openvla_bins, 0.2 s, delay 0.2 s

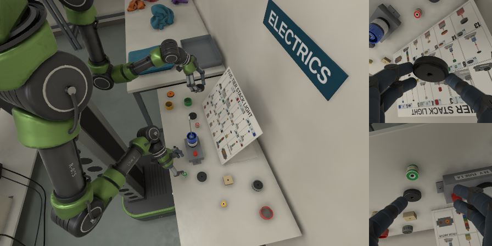R -19 194 905, 52 38 77, -12 -86 50, 64, tips 0 -41 145, 12 40 147, -12 40 146. L 78 -183 944, 45 73 52, 54 -68 49, 41, tips 0 30 145, 12 -31 147, -12 -26 146. Base. Camera 947, -9 -56 -83

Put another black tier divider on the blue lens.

126 138 132 128 130 132 131 128 128 128 128 128 128 128 128 128 122 147 95 127 130 132 54 128 128 128 128 128 128 128 128 128 128 128 128
